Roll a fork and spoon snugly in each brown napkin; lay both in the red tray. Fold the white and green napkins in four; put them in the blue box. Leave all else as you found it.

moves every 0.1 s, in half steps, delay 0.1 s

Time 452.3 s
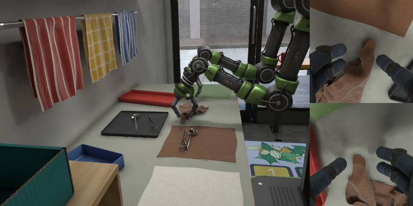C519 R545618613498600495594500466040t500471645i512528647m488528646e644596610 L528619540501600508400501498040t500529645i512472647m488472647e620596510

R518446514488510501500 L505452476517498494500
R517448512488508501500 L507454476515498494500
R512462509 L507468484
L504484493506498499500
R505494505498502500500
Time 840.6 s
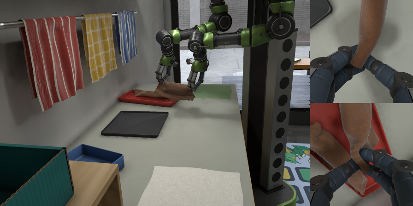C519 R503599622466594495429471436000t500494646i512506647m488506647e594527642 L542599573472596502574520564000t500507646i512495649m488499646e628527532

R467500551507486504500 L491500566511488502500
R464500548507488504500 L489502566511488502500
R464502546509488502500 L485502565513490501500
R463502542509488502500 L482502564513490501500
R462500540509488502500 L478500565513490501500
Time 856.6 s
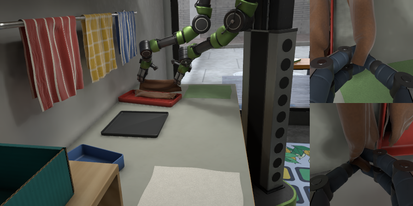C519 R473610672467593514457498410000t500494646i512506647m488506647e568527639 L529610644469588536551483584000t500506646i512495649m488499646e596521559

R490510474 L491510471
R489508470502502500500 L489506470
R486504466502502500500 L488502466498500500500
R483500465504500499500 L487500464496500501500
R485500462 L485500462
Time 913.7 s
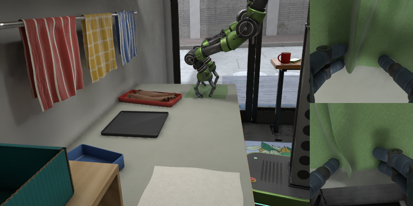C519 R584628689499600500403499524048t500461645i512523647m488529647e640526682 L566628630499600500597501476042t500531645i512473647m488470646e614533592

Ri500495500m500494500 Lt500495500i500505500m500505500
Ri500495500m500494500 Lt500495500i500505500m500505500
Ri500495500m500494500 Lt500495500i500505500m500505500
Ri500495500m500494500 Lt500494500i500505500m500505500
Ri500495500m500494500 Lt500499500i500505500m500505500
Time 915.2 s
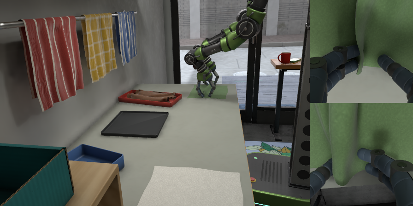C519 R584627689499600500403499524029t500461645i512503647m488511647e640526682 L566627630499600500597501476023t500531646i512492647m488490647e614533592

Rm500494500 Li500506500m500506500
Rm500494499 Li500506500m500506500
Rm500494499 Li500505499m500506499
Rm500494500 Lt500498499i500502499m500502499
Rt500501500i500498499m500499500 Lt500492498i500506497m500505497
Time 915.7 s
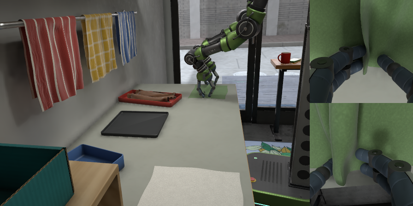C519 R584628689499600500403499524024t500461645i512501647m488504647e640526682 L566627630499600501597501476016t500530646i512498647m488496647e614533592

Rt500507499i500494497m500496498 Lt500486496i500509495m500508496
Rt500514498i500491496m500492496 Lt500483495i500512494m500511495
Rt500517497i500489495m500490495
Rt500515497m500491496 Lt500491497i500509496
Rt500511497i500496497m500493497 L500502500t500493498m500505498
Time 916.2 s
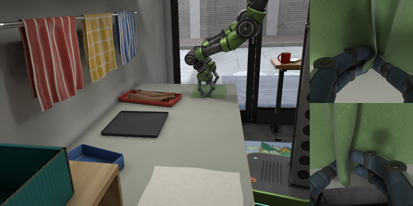C519 R584628689499600500403499524003t500474643i512492643m488496643e640526682 L566628630499600500597501476000t500518642i512505643m488504643e615533592

Rt500507499m500495499
hold
Ri500498499 Lm500506498
Rt500506499 L502502500
Rm500497498 Lt500492498
Rt500506498
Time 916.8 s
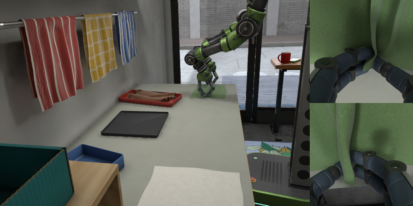C519 R584628689499600500403499524000t500478643i512492642m488492643e640526682 L566628630499600500597501476000t500518643i512505644m488505643e615533592

hold
Lm500506497
hold
hold
R502500500
hold
hold
hold
L502502500
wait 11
R502496500 L504496499
R502490501500500502500 L507488496500500502500
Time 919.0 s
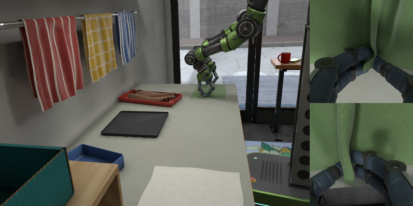C519 R584628689499600500403499524000t500479643i512492643m488493643e640527682 L566628630499600500597501476000t500518643i512505644m488505644e615533592

R502484501501500504500 L511484495501500504500m500507497
R504482501501500506500 L511482495501500506500t500492497
R506474501503500512500 L514476497503500512500
R510468500504500518500 L514468497504500518500
R510462498506500523500 L515462494506500523500
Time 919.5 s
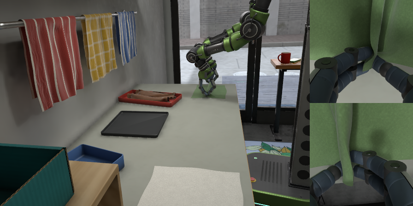C519 R585624689496600501403496524000t500479643i512492643m488493643e646530681 L568624629496600501597504476000t500518643i512505644m488505644e620535589

R512458497506500525500 L517458494506500525500
R512458497506500525500 L517456494506500525500
R514456499506500525500 L518456496506500525500
R520454497505500521500 L521454493505500521500
R526452496505500519500 L527452492504500518500
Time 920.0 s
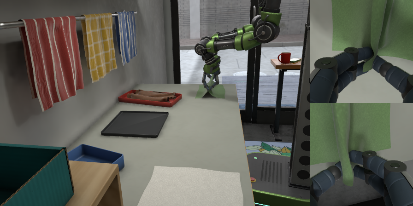C519 R586616689479598505405478523000t500479643i512492643m488493643e664536678 L571615628479598505595522477000t500518643i512505644m488505644e634538580

R532448495504500516500 L533450490504500516500
R534448494503500514500 L537448489504500516500
R535448494503500514500 L539448491503500514500
R535450492503500514500 L537448491503500514500
R535456492503500514500 L537456491503500512500
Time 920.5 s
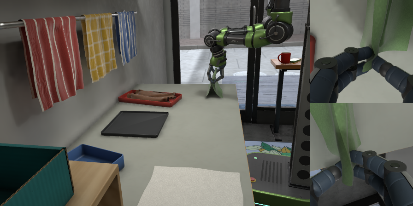C519 R592605688468594508409467523000t500479643i512492643m488493643e679539676 L577605627467594508592534478000t500518643i512505644m488505644e645539572

R535464492503500512500 L535464490503500512500
R535470492502500510500 L535470490502500510500
R537472491502500510500 L537472489502500510500
R537472491502500510500 L537472491502500510500t500491497
R535472492502500510500 L535472492502500510500
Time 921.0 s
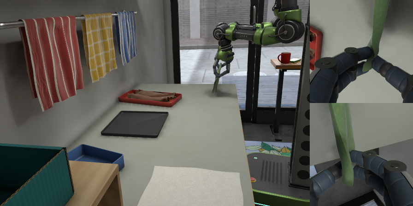C519 R599596686460591510412459522000t500479643i512492643m488493643e691539675 L584596625460591510589541478000t500518643i512505644m488505644e653538564

R525480494 L525480494
hold
hold
hold
hold
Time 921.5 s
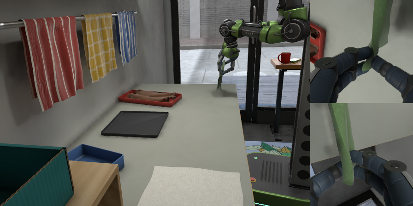C519 R603592685456589511413455522000t500479643i512492643m488493643e698538674 L588592624456589511587545479000t500518643i512505644m488505644e656536559

hold
hold
hold
hold
hold
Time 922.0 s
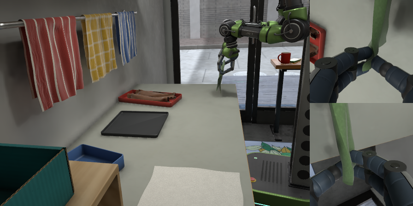C519 R603592685456589511413455522000t500479643i512492643m488493643e698538674 L588592624456589511587545479000t500518643i512505644m488505644e656536559

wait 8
L501502498
hold
hold
hold
L502502500
hold
hold
hold
R516510496 L516508496
R529516493 L529516493
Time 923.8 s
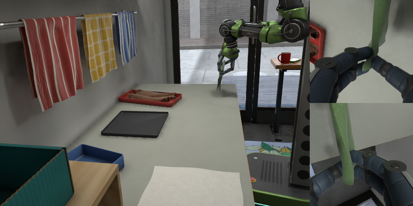C519 R603592685456589511413455522000t500479643i512492643m488493643e698538674 L588592624456589511587545479000t500518643i512505644m488505644e656536559

R541522490500500498500 L541522490500502498500
R543522490 L544524487
R533526492499500496500 L533526490499500496500
R521530495499500494500 L521530493499500494500
R512534497 L510534498499500494500
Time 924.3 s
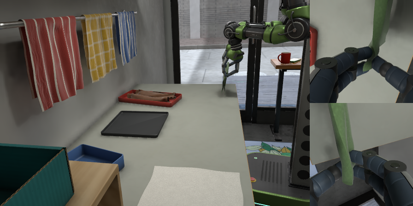C519 R610596683457590510413456522000t500479643i512492643m488493643e704537674 L595596622457590511587544478000t500518643i512505644m488505644e658535554

R506534499499500494500 L504534499499500494500
R494532501499500494500 L494532501499500494500
R484528504499500494500 L484526504499500494500
R477524506499500494500 L479524505499500494500
R473522506499498494500 L475524506499500494500
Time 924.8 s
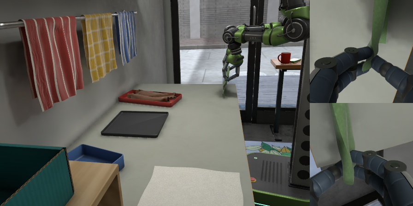C519 R610603683461592509411460522000t500479643i512492643m488493643e701538674 L595602622461592510589540478000t500518643i512505644m488505644e657536556

R473522508499498494500 L472524504499500494500
R471522509499500494500 L470524505499500494500
R471524507498500492500 L471524507498500492500
R469526507498500492500 L469524507498500492500
R467526508498500490500 L467526508498500492500
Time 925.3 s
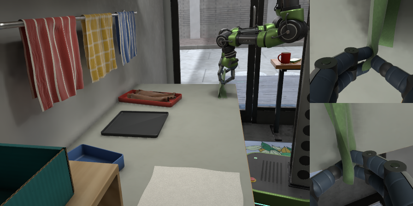C519 R604607685465593508409464522000t500479643i512492643m488493643e692539675 L589607624466593509591535478000t500518643i512505644m488505644e653537563

R467526508498500490500 L465526508498500490500
R467526508498500490500 L467528508498500490500
R467528508498500490500 L467526508498500490500
R467528508498500490500 L467528508498500490500
R467528508499500488500 L469528507497500488500
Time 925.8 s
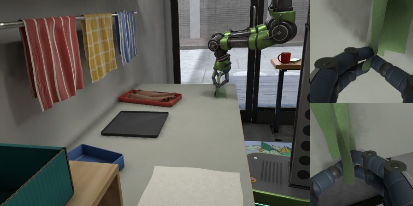C519 R597613686472596506407471523000t500479643i512492643m488493643e680539676 L582613625472596507593529477000t500518643i512505644m488505644e646539571

R469530507499500486500 L469530507497500486500
R469530507497500486500 L468530505497500486500
R469530507497500486500 L469530507497500486500
R469528507497500486500 L471530507495500487500
R473526506497500488500 L473526506495500489500
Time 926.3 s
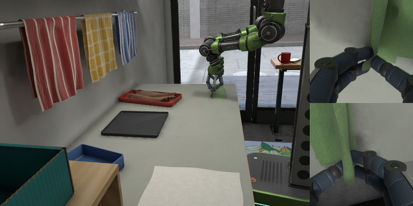C519 R591618688480598505405479523000t500479643i512492643m488493643e666537678 L576618627480598505595521477000t500518643i512505644m488505644e636539579

R477524506498500490500 L477524506498500490500
R481522505498500490500 L479520505498500490500
R481520505498500490500 L480520503498500490500
R481518505498500490500 L480520503498500490500
R482518504498500490500 L482518504498500490500
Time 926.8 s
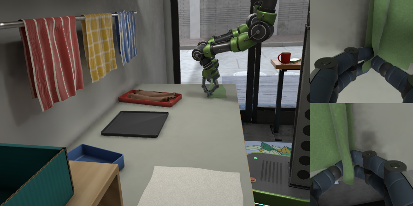C519 R585624689489599503404489524000t500479643i512492643m488493643e653533680 L570624628489599503596511476000t500518643i512505644m488505644e626537585

R488512503 L488514503
hold
R500504500
hold
hold
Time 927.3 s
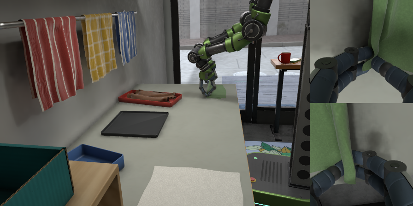C519 R583626690493600502403493524000t500479643i512492643m488493643e645529682 L568626629494600502597507476000t500518643i512505644m488505644e621536588

hold
R496496501 L496496501
R492490502t500504499i500498499m500497499 L490490502
R488488503500500502500t500502500i500499500m500499500 L486488503500500502500t500492498i500500499m500501498
R486492503501500504500i500500501 L486492503501500504500t500496501i500488502m500489501
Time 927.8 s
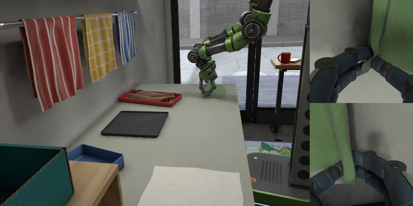C519 R582625690493600502403493524000t500479643i512492643m488493643e645529682 L568625629493600502597507476000t500518643i512505644m488505644e621536588

R486496503501500506500i500505501m500505501 L486496503501500506500t500498502i500481502m500481502
R484498504501500506500t500503501i500516503m500516503 L484498504501500506500t500500502i500481502m500481502
R484498504501500506500t500502502i500523503m500519503 L484498504501500506500t500505502i500483502m500483502
R484498504501500506500t500502502m500520503 L484498504501500506500t500503501i500492501m500492501
R485500506502500508500t500498501i500516501m500516501 L484500504502500508500t500505500i500494500m500494500
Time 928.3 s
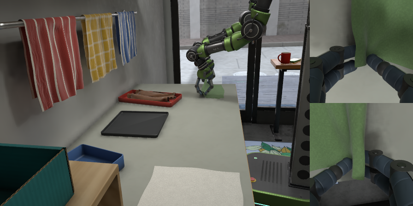C519 R579624691490599502403490524006t500481644i512504645m488504645e644528682 L564624630490600502597510476013t500516645i512486646m488486646e620535589

R482502504502500510500t500499501i500508501m500510501 L483500506502500510500t500504500i500496500m500496500
R482502504502500510500t500496500i500507500m500507500 L483502506502500510500t500504500
R482502504502500510500m500505500 L482502504502500510500t500504500i500496500m500496500
R481504505502500510500t500496500i500504500m500504500 L481504505502500510500
R481504505502500510500t500497500i500504500m500504500 L481504505503500512500t500503500i500497500m500497500
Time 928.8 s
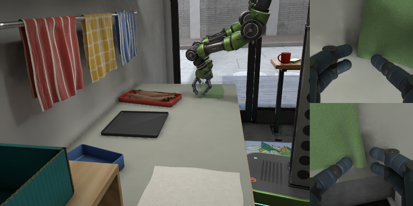C519 R575624692484599504404484524025t500478645i512520647m488520647e644528682 L560624631485599504596516476026t500522646i512479646m488479646e619535589

R481504505503500512500 L479504505503500512500
R479504505503500512500t500497500i500503500m500503500 L479504505503500512500t500502500i500498500m500498500
R479504505503500512500t500498500 L479504505503500512500i500498500m500498500
R477502506503500512500t500498500i500502500m500502500 L479502505503500512500t500502500i500498500m500498500
R481490505502500510500 L481490505502500510500i500498500m500498500
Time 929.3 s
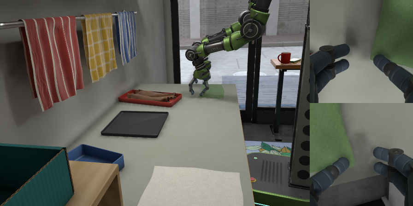C519 R570624693477597506406476523033t500474645i512525647m488525647e643528682 L555624632477597506594524477032t500525646i512476646m488476646e619535589

R486478503502500510500t500497500i500503500m500503500 L486478503502500508500t500503500i500497500m500497500
R498468500 L496468501501500506500
R508462498t500496500i500504500m500504500 L508462498501500506500t500504500i500496500m500496500
R514460497501500504500 L514460497
R516462496 L516462496501500504500
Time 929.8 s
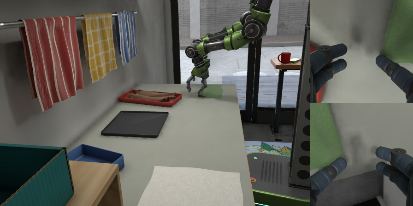C519 R567620694472596507407471523040t500471646i512528647m488528647e647530681 L552620633472596507593529477039t500529646i512472647m488472647e621536588

R512472497 L512472497
hold
hold
hold
hold
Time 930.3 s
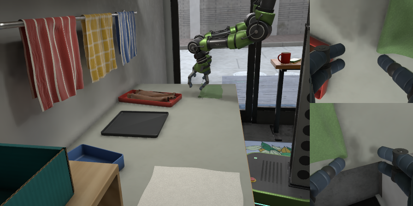C519 R569614693470595507408469523044t500469646i512530647m488530647e652532681 L554614632470595507592531477043t500531646i512470647m488470647e625537585

R521498511500502502500t500499500i500501500m500501500 L508502506500516498500t500502500i500498500m500498500
R540494523500504502500t500498500i500502500m500502500 L515502513498530499500t500504500i500496500m500496500
R557492532500504502500 L521502518497540497500t500504500i500496500m500496500
R560490537500506502500t500497500i500503500m500503500 L523502519497544497500t500504500i500496500m500496500
R560490537500506502500t500498500i500502500 L524502521497544497500t500504500i500496500m500496500
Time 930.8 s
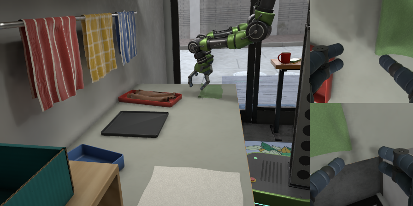C519 R573613695470595508408469524046t500468646i512531647m488531647e657534681 L555614633472595510590530468048t500533646i512468647m488468647e625537586

R560490537500506502500t500498500i500503500m500503500 L523502519497546497500t500504500i500496500m500496500
R560492537500506502500i500502500m500502500 L521502520497546497500t500504500i500496500m500496500
R560492537502506501500t500498500i500502500m500502500 L521502520499546496500t500504500i500496500m500496500
R560492537502506501500 L521502520499544496500t500504500i500496500m500496500
R562490535502506501500t500497500i500502500m500502500 L523504519497544497500t500504500i500496500m500496500
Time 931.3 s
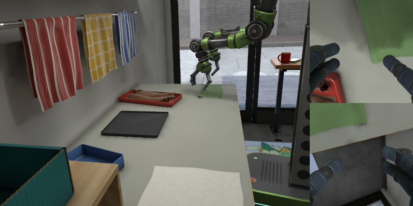C519 R586611704469595509410468528051t500466645i512534647m488534647e670537680 L561615638479596517574527438059t500539646i512462647m488462647e625537588

R562490535500506502500t500498500 L523504519498544499500t500504500i500496500m500496500
R562490535500506502500t500498500i500502500m500502500 L524504521497546497500i500496500m500496500
R556492528500506502500i500502500 L526506523495546497500t500503500i500496500m500496500
R552494519502506501500t500498500i500502500m500502500 L526510525491546498500t500503500i500496500m500496500
R548494511 L529514528489544498500t500503500
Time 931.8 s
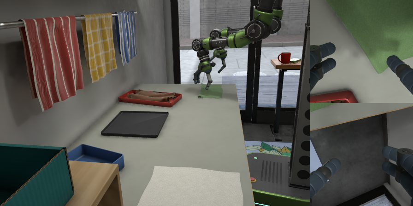C519 R599609711468594511411466532056t500463645i512536647m488536647e680539678 L565615643488597520550524417070t500544646i512457647m488457647e625536589

R547494509502504501500t500498500i500502500m500502500 L528516530487544499500t500503500i500497500m500497500
R547494509500504502500m500502500 L528516530487544499500
R547494507500504502500t500498500i500502500m500502500 L529516528487544499500t500503500i500497500m500497500
R549494507500504502500m500502500 L530516530489546498500
R547494507500504502500t500498500i500502500m500502500 L530516530489546496500t500503500i500497500m500497500
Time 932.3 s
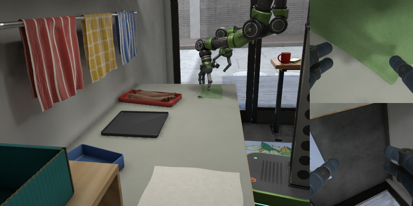C519 R608607714467594513413465534060t500461645i512538647m488538647e688539675 L571618649494599515521516404077t500548646i512453647m488453647e624535595

R547494507502504501500 L530516530487546497500
R547494507502504501500t500498500i500502500m500502500 L530516530487544499500t500503500i500497500m500497500
R547494507502504501500 L530516530487544499500
R545494508500504502500 L529516526489542498500
R532496505500504502500i500501500 L521510520494530499500
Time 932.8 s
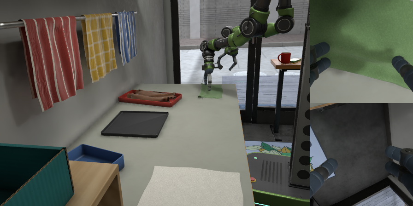C519 R618606715466593514414463536065t500458645i512540647m488540647e696538670 L577621655500600507489507401084t500551646i512450647m488450647e624533602

L512506509496516499500
hold
hold
R502502500
hold
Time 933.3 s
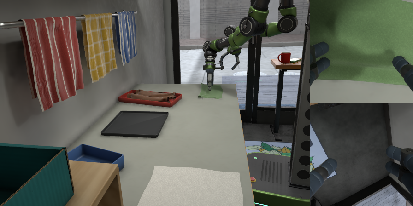C519 R622605716466593515415463538066t500458645i512541647m488541647e698538668 L580622657501600503476503403085t500552646i512449647m488449647e624532605

L504510499
L508524500497500503500
L509530502495500503500
L506526501
L504520499
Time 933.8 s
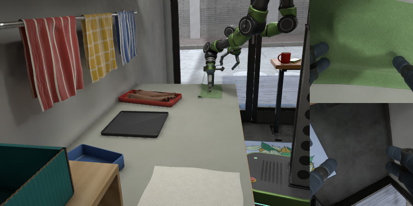C519 R622605716466593515415463538066t500458645i512541647m488541647e698538668 L581625658500600502476502403085t500552646i512449647m488449647e623532607

L501516498500500500500
L501512498
hold
hold
hold
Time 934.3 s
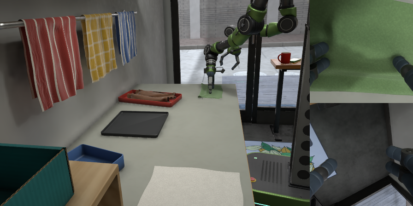C519 R622605716466593515415463538066t500458645i512541647m488541647e698538668 L581628658500600501476501403086t500552646i512449647m488449647e622531609

hold
Lt500495500i500505500m500505500
hold
Li500505500m500505500
Lt500495500i500505500m500505500
Lt500495500i500505500m500505500
Lt500495500i500505500m500505500
Lt500495500i500505500m500505500
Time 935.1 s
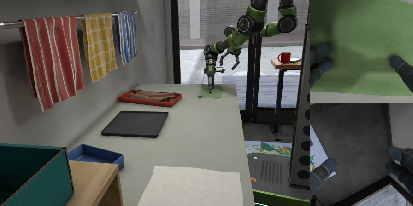C519 R622605716466593515415463538066t500458645i512541647m488541647e698538668 L581628658500600501476501403076t500548645i512454646m488454646e622530609

Lt500495500i500505500m500505500
Lt500495500i500505500m500505500
Lt500495500i500505500m500505500
Lt500495500i500505500m500505500
Lt500495500i500505500m500505500
Lt500495500i500505500m500505500
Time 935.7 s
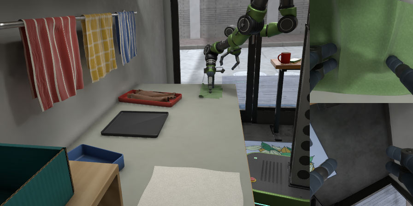C519 R622605716466593515415463538066t500458645i512541647m488541647e698538668 L581628658500600501476501403065t500542645i512460646m488460646e622530609

Lt500495500i500505500m500505500
Lt500495500i500505500m500505500
Lt500495500i500505500m500505500
Lt500495500i500505500m500505500
Lt500495500i500505500m500505500
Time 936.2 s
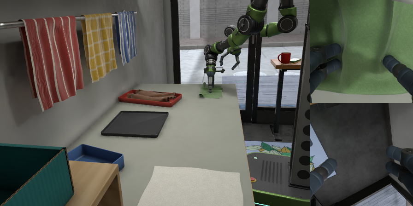C519 R622605716466593515415463538066t500458645i512541647m488541647e698538668 L581628658500600501476501403056t500538645i512465646m488465646e622530609

Lt500495500i500505500m500505500
Lt500495500m500505500
Lt500495500i500505500m500505500
Lm500505500
Lt500495500i500505500m500505500
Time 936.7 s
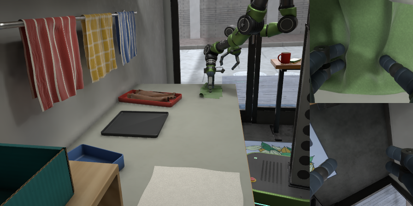C519 R622605716466593515415463538066t500458645i512541647m488541647e698538668 L581627658500600501476500403045t500533645i512471646m488470646e622530609

Li500504500m500505500
Lt500495500i500504500m500505500
Lt500495500i500504500m500505500
Li500504500m500505500
Lt500495500i500504500m500505500
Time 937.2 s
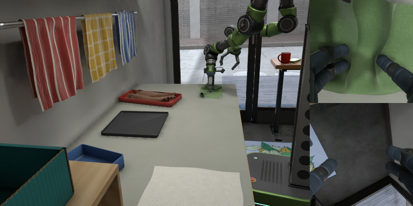C519 R622605716466593515415463538066t500458645i512541647m488541647e698538668 L581627658500600500476500403035t500529645i512476646m488476646e622530609

Li500504500m500505500
Lt500495500i500504500m500505500
Lt500495500i500504500m500505500
Li500504500m500505500
Lt500495500i500504500m500505500
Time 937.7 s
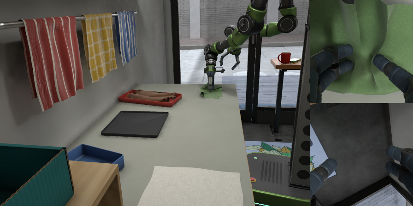C519 R622605716466593515415463538066t500458645i512541647m488541647e698538668 L581627658500600500476500403025t500524645i512481646m488482647e622530609

Lt500495500i500504500m500505500
Lt500495500i500504500m500505500
Lt500495500i500504500m500505500
Lt500495500i500504500m500505500
Lt500495500i500504500m500505500
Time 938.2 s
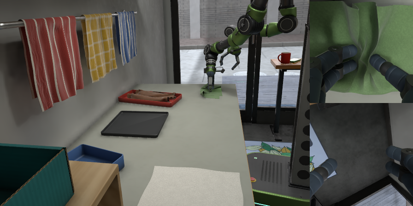C519 R622605716466593515415463538066t500458645i512541647m488541647e698538668 L581627658500600500476500403015t500519645i512486646m488487647e622530609

Lt500495500i500504500m500506500
Lt500495500i500504500m500506500
Lt500495500i500505500m500506499
Lt500494500i500505500m500507499
Lt500494500i500505500m500501499
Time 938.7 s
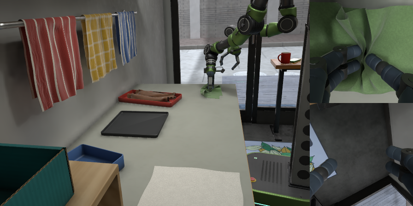C519 R622605716466593515415463538066t500458645i512541647m488541647e698538668 L581627658500600501476501403005t500514646i512491646m488492647e622530609

Lt500499500i500505500
Li500505500
Lt500498499i500501499m500502499
Lt500492497i500505497m500506498
Lt500486494i500508495m500510496
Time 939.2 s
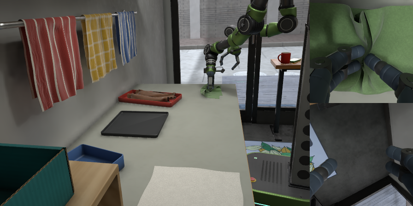C519 R622605716466593515415463538066t500458645i512541647m488541647e698538668 L581627658500600500476500403001t500512646i512496647m488493647e622530609

Lt500483493i500511495m500512495
Lt500484493i500511495
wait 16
L502504500
hold
hold
hold
L501504498
hold
hold
hold
hold
hold
hold
hold
hold
hold
hold
hold
hold
hold
Lt500486494i500510496m500510496
Lt500492497i500504498m500504498
Lt500498500i500497500m500498500
Lt500501500i500494500m500495500
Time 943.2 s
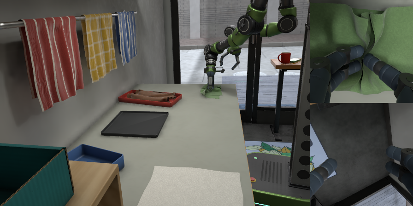C519 R622605716466593515415463538066t500458645i512541647m488541647e698538668 L581627658500600501476500403000t500511645i512495647m488494646e622531609

Li500494500
Lm500496500
Lt500505500i500495500m500496500
Lt500505501
Lt500505501i500496501
